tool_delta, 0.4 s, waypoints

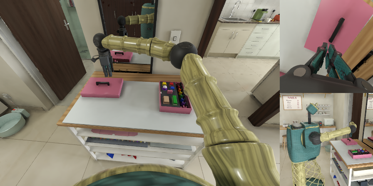R -233 452 697, 0 100 -1, -14 1 99, 7. Base. Head -7 43. Camera 618, 0 68 73, 100 0 0

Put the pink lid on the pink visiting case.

R556521513500500518539 B500500500
